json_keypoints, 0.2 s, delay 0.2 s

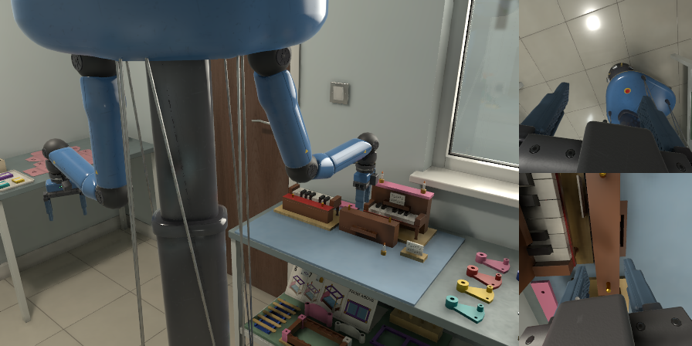R 337 -583 870, 1 0 -100, -80 61 -1, 48. L 310 440 899, 0 0 -100, 30 -95 0, 94. Base. Camera -1088 -81 1563, 93 -8 -37, -9 -100 -1
{"right": {"points": [335.7, -583.4, 990.4, 363.8, -603.9, 870.7, 309.5, -562.7, 870.2]}, "left": {"points": [309.8, 439.8, 1019.1, 326.7, 385.3, 899.1, 292.8, 494.1, 899.0]}, "base": [0.0, 0.0, 0.000]}

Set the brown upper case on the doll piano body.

{"right": {"points": [313.9, -603.2, 972.7, 338.0, -627.8, 852.8, 289.8, -579.6, 852.6]}, "left": {"points": [310.0, 440.0, 1018.9, 326.8, 385.4, 899.0, 292.9, 494.3, 898.8]}, "base": [-0.1, -0.1, 0.000]}
